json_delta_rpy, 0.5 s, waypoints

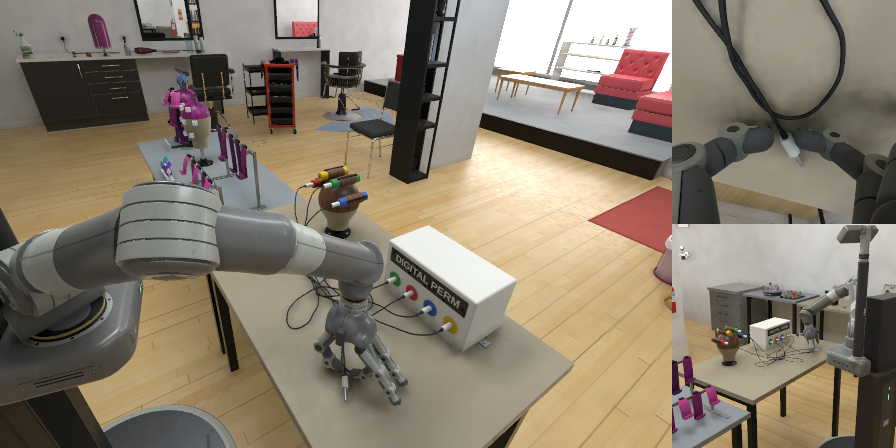R 573 -159 12, -11 -17 -98, 68 -73 5, 18, tips 0 -22 158, 30 122 159, 0 20 160, -30 124 157. Camera 346 -621 724, 32 79 -52, 93 -36 3

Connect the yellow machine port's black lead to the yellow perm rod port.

{"arm": {"position": {"x": -0.2, "y": -0.2, "z": -10.1}, "rotation": {"roll": 0.0, "pitch": -0.1, "yaw": 0.0}, "grip": 0.11, "thumb": {"thumb_x": 0.0, "thumb_y": 1.8, "thumb_z": 0.1}, "index": {"index_x": 0.0, "index_y": 3.5, "index_z": -3.4}, "middle": {"middle_x": 0.0, "middle_y": -2.1, "middle_z": 0.0}, "ring": {"ring_x": 0.0, "ring_y": 0.0, "ring_z": -0.1}}}
